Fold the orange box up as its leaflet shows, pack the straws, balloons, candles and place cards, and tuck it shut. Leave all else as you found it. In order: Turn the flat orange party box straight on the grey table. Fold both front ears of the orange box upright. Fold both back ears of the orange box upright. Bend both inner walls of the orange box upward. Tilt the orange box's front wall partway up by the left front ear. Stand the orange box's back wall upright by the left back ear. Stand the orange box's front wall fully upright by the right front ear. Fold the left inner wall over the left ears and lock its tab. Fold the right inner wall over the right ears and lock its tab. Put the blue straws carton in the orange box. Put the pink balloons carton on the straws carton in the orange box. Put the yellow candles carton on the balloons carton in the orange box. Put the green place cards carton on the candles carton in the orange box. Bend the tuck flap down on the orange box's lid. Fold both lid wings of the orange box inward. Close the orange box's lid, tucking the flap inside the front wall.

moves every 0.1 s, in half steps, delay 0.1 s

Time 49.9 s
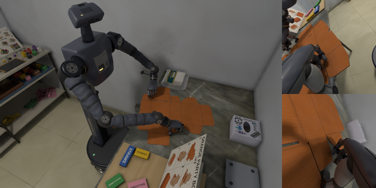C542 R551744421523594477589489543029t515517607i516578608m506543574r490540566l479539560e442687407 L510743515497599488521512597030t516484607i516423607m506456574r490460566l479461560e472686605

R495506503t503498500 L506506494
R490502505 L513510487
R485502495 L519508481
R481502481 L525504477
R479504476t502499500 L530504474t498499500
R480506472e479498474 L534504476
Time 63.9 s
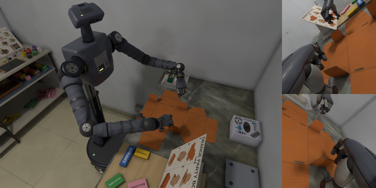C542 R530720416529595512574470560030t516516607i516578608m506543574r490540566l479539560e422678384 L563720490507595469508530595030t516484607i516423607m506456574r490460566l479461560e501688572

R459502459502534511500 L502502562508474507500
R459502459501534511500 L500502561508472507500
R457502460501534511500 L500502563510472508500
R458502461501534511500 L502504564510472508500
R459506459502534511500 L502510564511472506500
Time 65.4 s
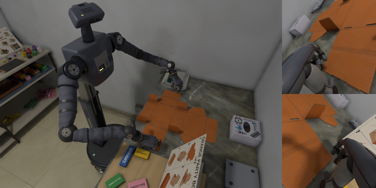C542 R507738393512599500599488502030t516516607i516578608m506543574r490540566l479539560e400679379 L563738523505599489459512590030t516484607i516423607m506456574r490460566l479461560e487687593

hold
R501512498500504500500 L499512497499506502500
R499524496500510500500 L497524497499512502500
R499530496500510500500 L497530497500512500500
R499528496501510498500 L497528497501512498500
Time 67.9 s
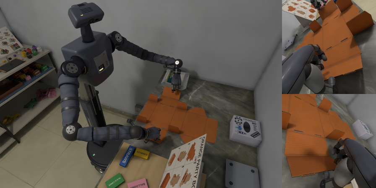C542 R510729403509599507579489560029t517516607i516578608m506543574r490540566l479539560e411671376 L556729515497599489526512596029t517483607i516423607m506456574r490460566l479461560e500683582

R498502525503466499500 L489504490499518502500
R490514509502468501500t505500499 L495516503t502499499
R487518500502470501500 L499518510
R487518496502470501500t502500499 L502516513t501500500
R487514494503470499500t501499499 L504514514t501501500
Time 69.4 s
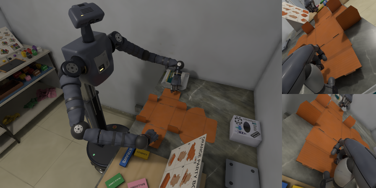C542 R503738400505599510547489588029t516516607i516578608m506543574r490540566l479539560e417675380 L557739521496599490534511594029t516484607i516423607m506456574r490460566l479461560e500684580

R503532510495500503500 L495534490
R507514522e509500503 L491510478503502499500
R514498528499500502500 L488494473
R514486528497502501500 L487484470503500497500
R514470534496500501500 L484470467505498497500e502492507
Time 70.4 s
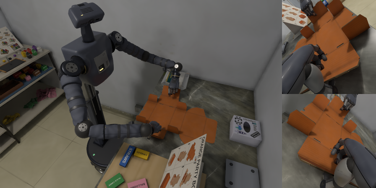C542 R510730416504600507547491588030t516516607i516578608m506543574r490540566l479539560e423673381 L550730505497600493534508594030t516485607i516423607m506456574r490460566l479461560e501685578

R521466545484500509500 L479466455516500495500
R517478542474500514500 L482476460527500490500
R517486537469500517500t500501500 L485486463534500488500
R514492532466500518500 L486492466535500489500
R514496528466500518500 L488496468535500489500
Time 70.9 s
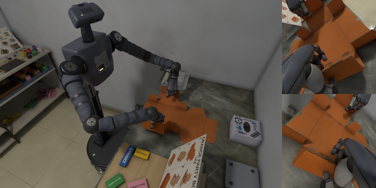C542 R514724426491598485546518587030t516515607i516578608m506543574r490540566l479539560e436667385 L545724496506598517534482592030t516484607i516423607m506456574r490460566l479461560e507682570

R512498527466500518500e563470532 L489498471534500486500
R512500527467500516500 L488498473534500486500
R512500527467500516500 L488500473536500487500t500498499
R513502530466500518500 L487502470536500487500
R513502530470500515500t500502499 L487502470531500489500
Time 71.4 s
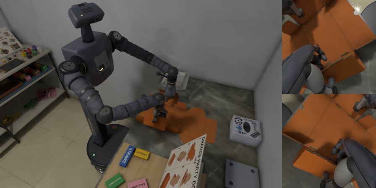C542 R517723432476587456541550576030t516515607i516578608m506543574r490540566l479539560e453660396 L543723490517586547530450581030t516484607i516423607m506456574r490460566l479461560e512679556

R504498512492500504500 L495500490509500499500
R495496490518500491500 L504498512483500507500
R489496475528500486500 L511498523471500511500
R488496473530500485500 L511496525468498512500
R488498473531500483500 L512496527466498512500
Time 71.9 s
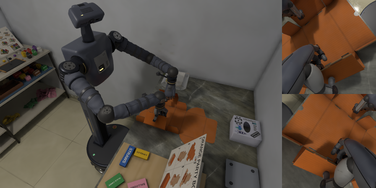C542 R516721430482592465543539581029t516517607i516578608m506543574r490540566l479539560e448662391 L543721491513592537532461586029t516483607i516423607m506456574r490460566l479461560e511680561

R488498473531500483500 L513500530466500512500
R486500468530500485500 L514502532468500512500
R485502463530500485500 L517502537468500512500
R482506460530500485500 L520504541468500512500t501501500
R479506455530500485500e439514473 L521506545469500511500
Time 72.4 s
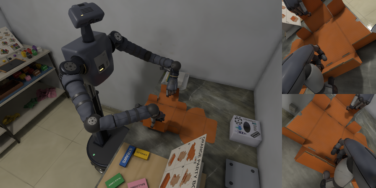C542 R513722423496600493547508588029t516517606i516578608m506543574r490540566l479539560e431668382 L547722499502600508534492594028t516483606i516423607m506456574r490460566l479461560e505682574

R474498440529502484500t500499500 L526498560471500509500t500501500
R471484431524502485500 L529486569473500510500
R476454445518500491500 L524452555481500506500
R487430470510500497500 L513428530490500503500
R495446490 L507446511
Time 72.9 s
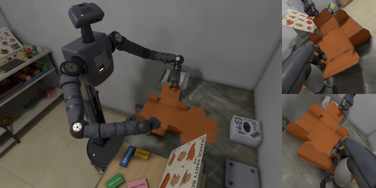C542 R508713410507599512547486587029t516516607i516578608m506543574r490540566l479539560e418667375 L553713512496599487534514593029t516484607i516423607m506456574r490460566l479461560e503679583

R499482497 L501482503
R501500498500500500500 L500500500
hold
Li500500501
R499500502 Lt500502504i499497506
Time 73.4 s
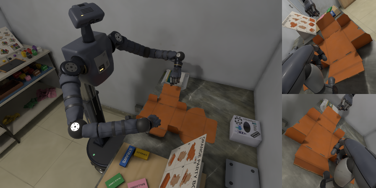C542 R507711409507599512547486587029t516516607i516578608m506543574r490540566l479539560e418666375 L553711512495599487534514593029t516484607i516422607m506456574r490460566l479461560e503678583

Lt503509512i498488514
Lt500518516i499478515
Lt499523512i501477509
Lt498519505i501487503
Li501495500
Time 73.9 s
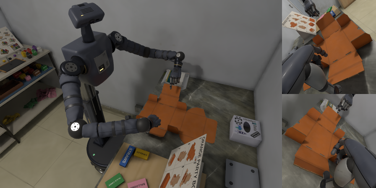C542 R508711409507599512547486587029t516516607i516578608m506543574r490540566l479539560e418666375 L553711512495599487534514593067t516508624i515395624m506456574r490460566l479461560e503678583

Lt499504499
hold
hold
Rt501498504i499503505
Rt503491512i498511514
Rt500482516i499521516
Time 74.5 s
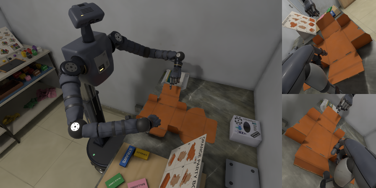C542 R508711409507599512547486587032t517515609i515580611m506543574r490540566l479539560e418666375 L553711512495599487534514593071t515512623i515395624m506456574r490460566l479461560e503678583

Rt496477512i500522509
Rt498481504i501513502
Rt500489500i501505500
Rt501496499i501502500
hold
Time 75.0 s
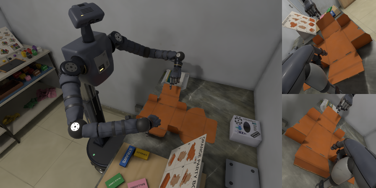C542 R507711409507599512547486587070t516489623i515605624m506543574r490540566l479539560e418666375 L553711512495599487534514593071t515512623i515395624m506456574r490460566l479461560e503678583

Rt499499500
R502488507t499510501i499493502 L494496500t500488501i500507501
R508468520i500488502 L478488501t500483501i500511501
R514456534500502500500i500489501 L468484502t500485501i500512501
R517460548499506502500t500506500i500495500 L466482501t500487500i500513500
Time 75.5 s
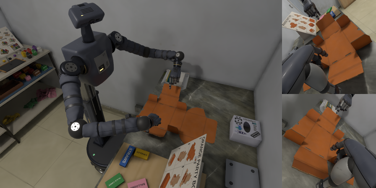C542 R509706412507599512547486587058t515497624i515596626m506543574r490540566l479539560e420664375 L550709512495599488534513593054t515499624i515404625m506456574r490460566l479461560e502678586

R521476556497508503500t500502500i500499500 L466482501t500486500i500514500
R524490559497512503500t500508501i500495501m500500499r500500499l500500499e529492508 L466484501t500486500i500513500
R524498561497514503500t500502500i500498500m500501500r499500500l500499500 L465486499500500500500t500488500i500513500
R523502563495514503500t500505500i500497500r500500499l500500499 L463486496501500496500t500491500i500512500
R523502563495514503500t500509500i500493500m500500498r500501498l500500498 L462490493502500494500t500492500i500512500e488490523
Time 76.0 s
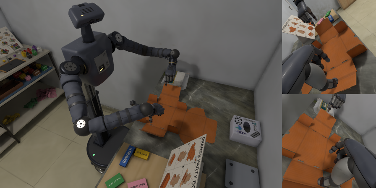C542 R515702427505600509556490582048t515504625i515591626m506544574r490540566l478539560e428663378 L540705512496599488534513593025t515480624i515424625m506456574r490460566l479461560e498678592

R523502563497514503500t500498500i500501500m500500501r500500501l501500500 L461494491502498494500t500492500i500510500
R523502563497514503500m500500501r500500501 L461498489503498492500t500494498i500508498m500500499r500500499l500500499
R523504563495514503500 L462500487503500491500t500499500i500502500m500501500r500501500
R524506561495514503500 L463504485504500489500t500495499i500505499r500500499
R524512561497514503500 L465506484504498489500t501483495i502516495m500500497r500500498l500500498
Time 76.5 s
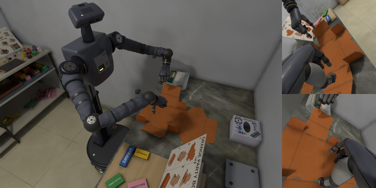C542 R521703444502600504567496574050t515503625i515591626m506544575r490540566l479539559e439663384 L530704509504599491534508594010t515472624i516436625m506457574r490460566l479461559e495676597

R521520556497514501500 L468508483506498489500t500501500i500499500m500499500r500500501l500500501
R519532551496512501500 L468508483506500487500t501493498i501506498m500500499r500500499l500500499
R516544541497510503500 L468508483504500487500t499509503i498490503m500500502r500500502l500500501
R511554531497508501500e516518527 L467508485504498489500
R506560519 L467510485504498489500t499506502r500500501
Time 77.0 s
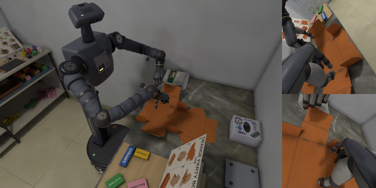C542 R526711458500600501575500566050t515502624i515592626m506544575r490540566l479539559e446668393 L522706505515599496533499594002t515466623i516441624m506456574r490460565l478461559e493677598

R503564510500502500500 L468514483504500489500
R501566503 L470520483506500489500
R500566500 L473524487505498491500
R500566500 L479528489503498492500
R500564500 L485534493502500494500
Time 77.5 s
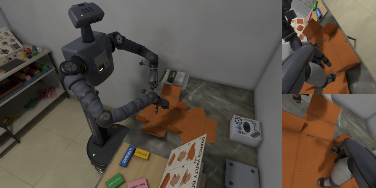C542 R527729459499600500576500565050t515502624i515592626m506544575r490540566l479539559e445675398 L514711501525597500532492594009t515470624i515436625m506456574r490460566l478461559e491681596

R497558501 L491536497501500496500
R498542499 L494538498
R500530500 L498532499
R500526500
R498528499
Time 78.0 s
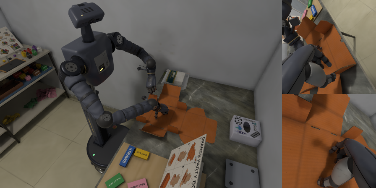C542 R527740460500600501576499565051t515501624i515590626m506544575r490540566l479539559e444679401 L513720500527596501531490594009t515470624i515436625m506456574r490460566l478461559e488683596

R496530499i500502499
R497530497
Rt501503500i501503499
Rt501504501i501504500
Rt501505501i501505500
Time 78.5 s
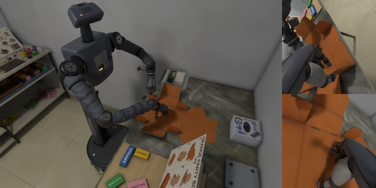C542 R527740460500600500576499565052t515499624i515589625m506544575r490540566l479539559e445679401 L512720500527596501531490594009t515470624i515436625m506456574r490460566l478461559e488683596

Rt501506501
Ri501505500 L507502498
Rt501506501 L510502497
Ri501505500
Rt500507501i500506500
hold
Lt500498500i500500501
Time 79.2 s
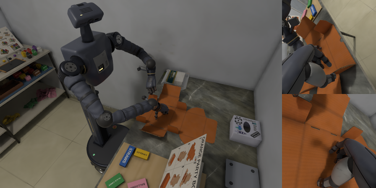C542 R527740460500600500576499565052t515501624i515590626m506544575r490540566l479539559e445679401 L513720500528596501531490594009t515470624i515436625m506456574r490460566l478461559e488684596

Ri500504500 L506514500t500494500i500504500
R497528497500500500500i500495501m500500499 L504530499
Rt501513501i501488501m500500497r500500497l500501498 L504540499t500495500i501506500
Rt501520500i501481500l500500497 L504542499t500495500i500505500
Rt502526500i502475500m500500497r500500497 L504530499i500505500
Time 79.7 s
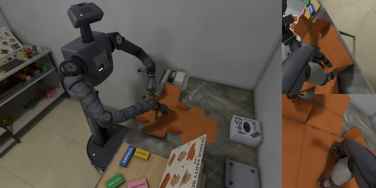C542 R527740460500600500576500565054t514499624i515593626m506544573r490540564l479539558e445679401 L513726500527596501531490594000t515464624i516441626m506456574r490460566l478461559e486685596

R496530494t501524500i501478500m500500497r500500497l501500498 Lt500495500i501505500
Rt501518500i501485500m500500497r500500497l501501498 Lt500495500i501505500
Rt501509500i501495500m500500497l501501498 Lt500498499
Rt501503500i500501500m500500497r500500497l500500498 L505502497t502486494i503515494m500500498r500499498l501500499
Rt501499500i500504500m500500497l500500498 Lt504474487i505526486m500500497r500500497l501500497
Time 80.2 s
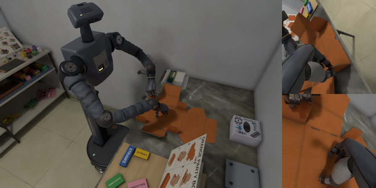C542 R528740460501600500576499565037t514510625i515580626m506544568r490540560l479540555e445679401 L513728500528596501531490594000t515461625i517446626m506456574r490460566l478461559e486686596

Rt501497500i500506500m500500497r500501498l500501498 Lt505467483i506531481m500500497r500500497
R494532494t501496500i500507500m500500499l500501500 Lt504469484i505530482m500500497r500500497
Rt500495500i500508500m500500502r500501501l500500501 L515494492505500510500t505468483m500500497r500500497l501500498
Rm500500503r500500503l500500502 L529486482511500525500m500500497r500500497l501499498
Rt501494500i500509499m500500504l500499503 L540484476514500534500m500500497r500500497l500499498
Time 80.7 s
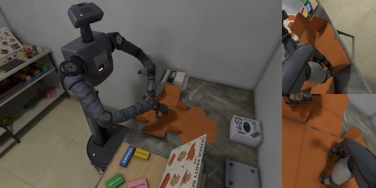C542 R527740460501600500576499565037t515510624i515581626m506544567r490541559l478540554e445679401 L514728500522597503532490594000t515459624i517448625m506456569r490460561l479461556e490686591

Rr500500503 L546486476513500536500m500500497r500500497l500500498
Rt501493500m500500503l501499502 L552492477511500531500m500500497l500500498
Ri500502500r500500502l501500502 L554498478509500524500
Rm500500502 L553504476506500515500m500500497r500499498l500499498
Rr500500502 L553512476
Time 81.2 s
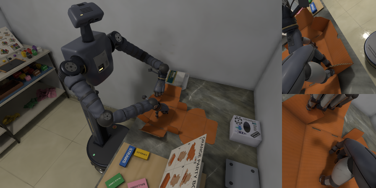C542 R528740460500600499576500565042t513509624i515589625m506544571r490541563l479539557e445679401 L524725495495599513535490593000t515459624i517448625m506456565r490460558l479460553e501686575

L552520477
Rm500500501 L551528479t505468484m500499499r499498499l500499499
Rl500500501 L546536482
L542540483
Ri500502500 L529532489
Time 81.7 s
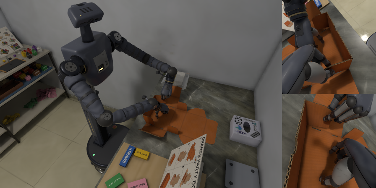C542 R528740460500600500576500565042t513509624i515589625m506544572r490541565l479540558e445679401 L535729489493599513535490593000t515460624i517449625m506455563r490458556l478458551e504686566

L516520495t505467482i505527484r500499500
hold
hold
L505506497t505470485i505525486
L505504497500502500500t502486495i502512495
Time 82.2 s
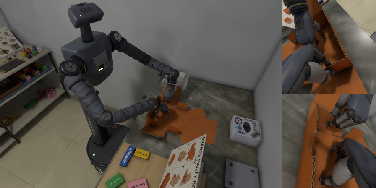C542 R528740460500600500576500566042t513509624i515589625m506544573r490541565l479540559e445679401 L537731488493599513535490593000t515460624i517449624m506455563r490457556l478458551e505686565

L505502497t500501500i500499500
L505500497501502498500t500502500i500498500
L505500497t499502500i499497500
L508496496501502498500t499503500i499497500
L519474487498500487500t500508500i499491500m500500502r500501502l500501501
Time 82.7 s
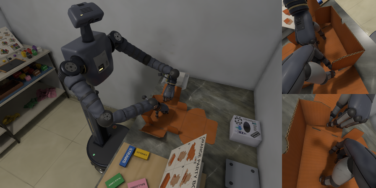C542 R528740460500600500576500566042t513509624i515589626m506544573r490541565l479540559e445679401 L538730488495599513537490593000t515463625i517445625m506455563r490457556l478458551e505686564

L536452476494498473500t500507500m500501507r500500504l501502506
L555448470491498465500i499493501m500501505r500501504l500501504
L568458468489500465500m500503505r500503505l500501503
L582474464488500468500m500501504r500503504l501502503
L591488463486502472500i499500500m500501504r500501505
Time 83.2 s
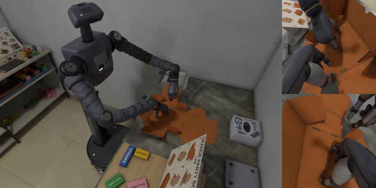C542 R528740460500600500576500566042t513509624i515589626m506544573r490541565l479540559e445679401 L553719480523597505532488594008t515470624i516436626m506458570r490460562l478461556e509682562

L593504464486504474500
L582516469489502477500m500499502l500500501
L551516481494500485500l500499501
hold
Lm500499501l500499501
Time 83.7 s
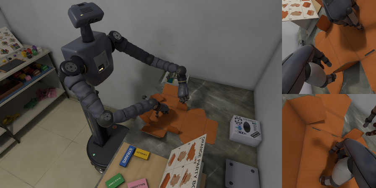C542 R528740460500600500576500566042t514509624i515589626m506544573r490541565l479540559e445679401 L570720474538592497532490594009t515470625i515436626m507457573r490460566l479461559e511681555

hold
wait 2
L503504497
L503506497
hold
hold
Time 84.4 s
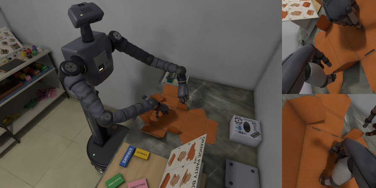C542 R528740460500600500576500566042t514509624i515589626m506544573r490541565l479540559e445679401 L570720474538592497532490594009t515470625i515436626m507456574r490460566l479461559e511681555

hold
L503518497t500494500i501506500
L503536497
L503544499i501506500
L503540499t500495500i501506500
L501526496t500495500i500506500
